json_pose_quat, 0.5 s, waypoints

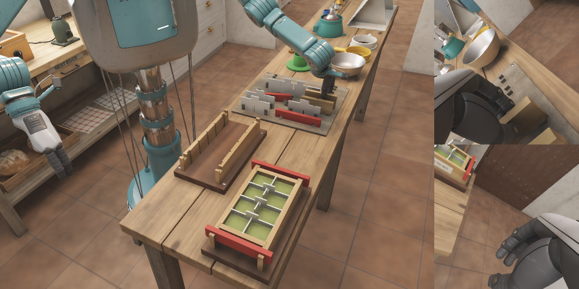R 520 -348 984, 0 0 -100, 99 15 0, 22, tips 15 28 125, 24 66 126, 7 65 125. L 432 497 847, 0 0 -100, 55 -83 0, 8, tips 15 -35 125, 24 -58 126, 6 -58 125. Base. Camera 1179 -257 1479, -71 31 -63, 45 89 -6
{"right": {"position": [0.520, -0.348, 0.984], "rotation": [0.001, 0.652, 0.759, 0.001], "gripper": 0.022, "thumb": [0.015, 0.028, 0.125], "index": [0.024, 0.066, 0.126], "middle": [0.007, 0.065, 0.125]}, "left": {"position": [0.432, 0.497, 0.847], "rotation": [0.001, 0.957, 0.289, -0.002], "gripper": 0.008, "thumb": [0.015, -0.035, 0.125], "index": [0.024, -0.058, 0.126], "middle": [0.006, -0.058, 0.125]}, "base": [0.000, 0.000, 0.000]}

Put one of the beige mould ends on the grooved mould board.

{"left": {"position": [0.432, 0.497, 0.873], "rotation": [0.001, 0.958, 0.288, -0.002], "gripper": 0.000, "thumb": [0.016, -0.046, 0.122], "index": [0.023, -0.051, 0.124], "middle": [0.007, -0.054, 0.123]}}
